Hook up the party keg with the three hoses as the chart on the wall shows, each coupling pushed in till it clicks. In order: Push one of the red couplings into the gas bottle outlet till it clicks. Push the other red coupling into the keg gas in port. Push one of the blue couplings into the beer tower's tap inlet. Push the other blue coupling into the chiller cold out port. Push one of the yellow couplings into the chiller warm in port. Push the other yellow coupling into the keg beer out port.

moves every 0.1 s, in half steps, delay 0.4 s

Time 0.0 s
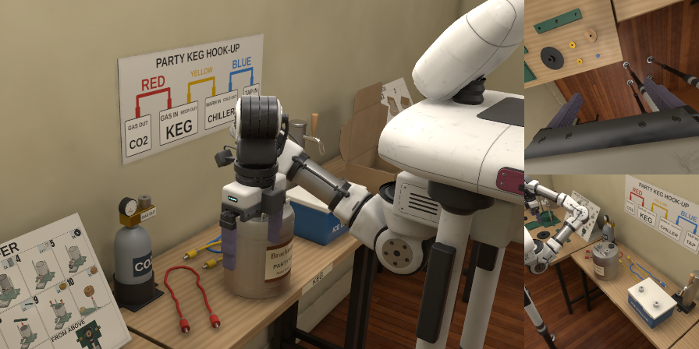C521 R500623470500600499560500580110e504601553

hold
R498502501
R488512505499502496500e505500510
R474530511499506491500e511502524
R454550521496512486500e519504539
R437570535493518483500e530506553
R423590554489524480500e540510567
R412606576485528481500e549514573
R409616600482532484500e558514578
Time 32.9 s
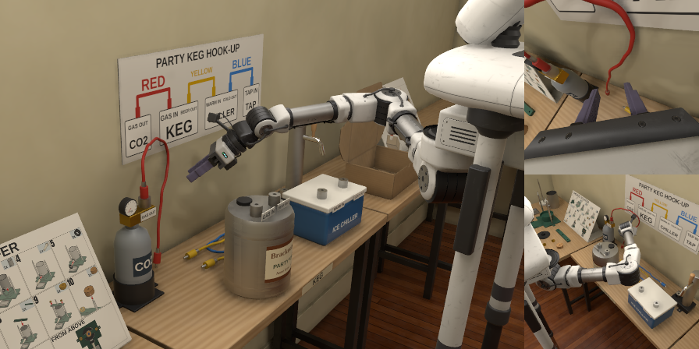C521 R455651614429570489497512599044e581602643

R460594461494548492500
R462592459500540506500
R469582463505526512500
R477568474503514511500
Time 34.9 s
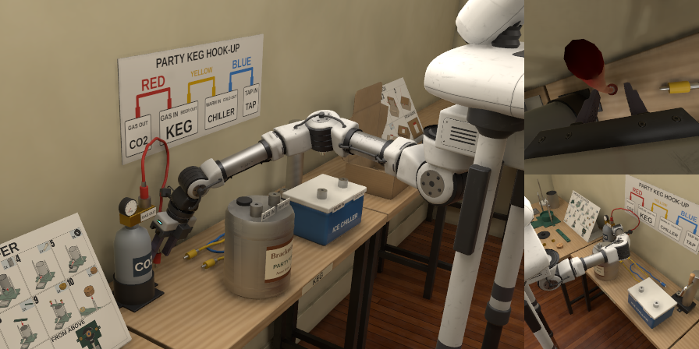C521 R439699599460592504560523577044e544616624

hold
hold
hold
hold
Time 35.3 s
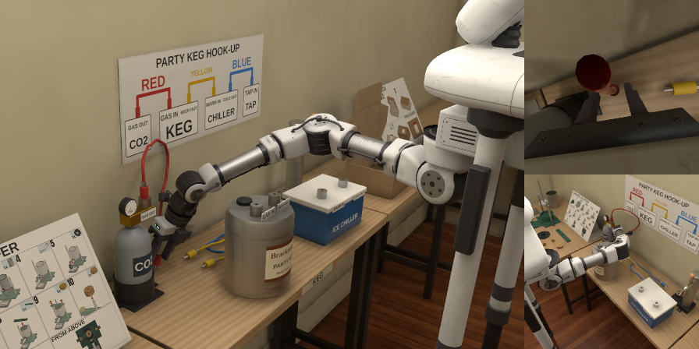C521 R438701598460592504561523576044e543617623

hold
R499504502498500499500
R501508504
R501512504496502499500
R501510502496502499500
R499508502
R499506502
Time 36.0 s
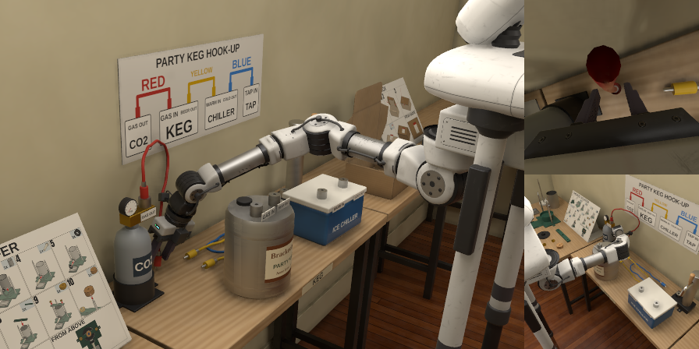C521 R438701599461592504561523576044e543618623

hold
hold
hold
hold
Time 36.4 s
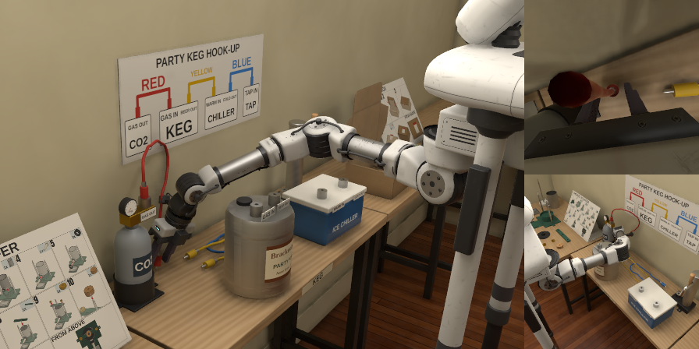C521 R439703599461592503561524575044e543619623

hold
R500500500500500500460
R500500500500500500460
R500500500500500500460
hold
R500500500500500500465
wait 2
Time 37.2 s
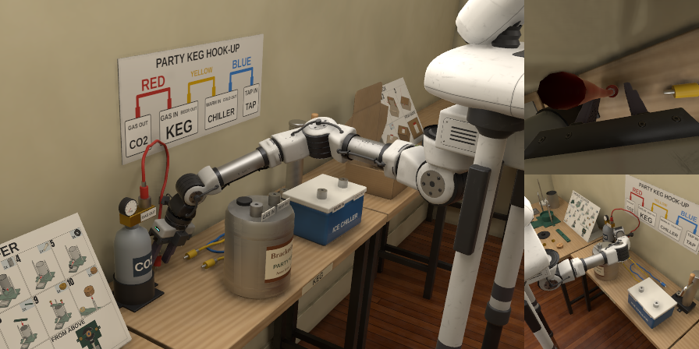C521 R439704599461592503561524575043e543619623

hold
R503486505496500501500
R507460511489500501500
R514428515487498500500
R521404513490498497500
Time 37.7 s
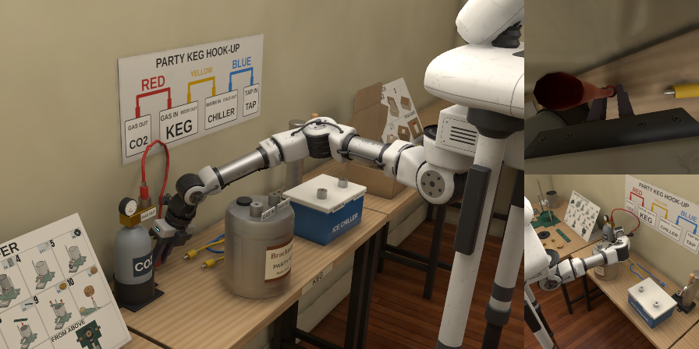C521 R439704599461592503561524575018e543619623

R528392504495498496500
R535388490502496494500
R546392479507494496500
R557398471511492497500
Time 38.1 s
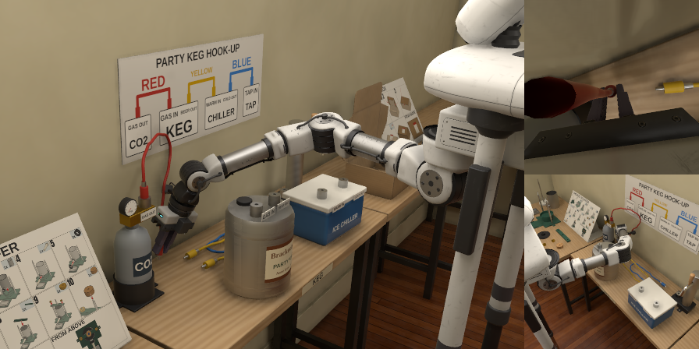C521 R441691602461592496561529574018e549614628

R569406471513492498500
R575410466513490498500e551434511
R580416464513490500500e553460518
R584422463515490500500e551484524
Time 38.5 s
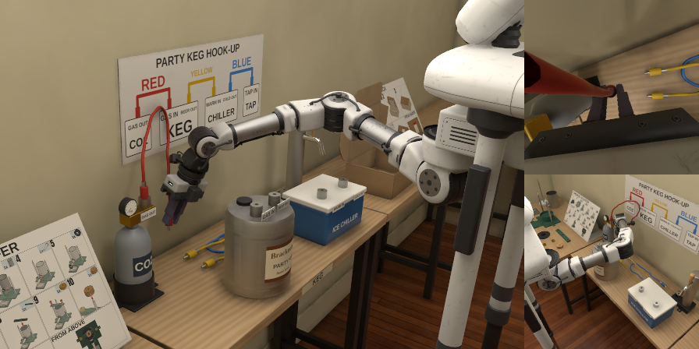C521 R450669599463593498559525577018e556599630

R590430465516490501500e551492524
R595438462516488501500e547498523
R600450461515488500500e543510524
R600462461514490502500e544502520
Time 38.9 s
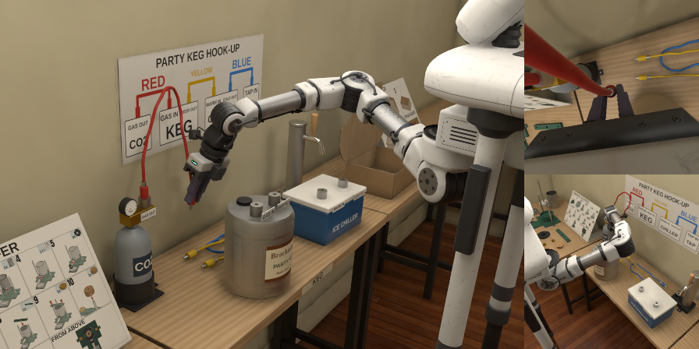C521 R466651592463593505553517583018e566589634

R594476466514492502500e541486510
R585484469514492502500e534482504
R568494475513492500500e518506510
R550506482510492501500e505522510
